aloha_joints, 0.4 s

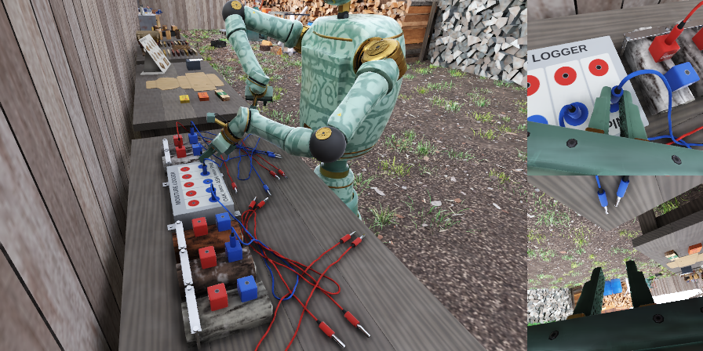R joints 118 17 -140 130 143 -104 60, 249 -265 166, -29 -70 -65, 92 -40 1, 28. L joints 59 30 -76 101 43 -64 64, 557 40 99, 64 -36 -67, -51 -86 -2, 12. Torso joints 382. Base. Camera 675 979 578, -29 -81 -51, -94 33 0
[1.030, 0.515, -1.320, 1.757, 0.750, -1.122, 1.117, 0.11, 2.067, 0.292, -2.440, 2.270, 2.491, -1.822, 1.047, 0.26, 0.382, 0.000, 0.000, 0.000]

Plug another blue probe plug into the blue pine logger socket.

[1.011, 0.503, -1.328, 1.721, 0.726, -1.089, 1.103, 0.00, 2.067, 0.294, -2.440, 2.267, 2.491, -1.824, 1.044, 0.26, 0.381, 0.000, 0.000, 0.000]
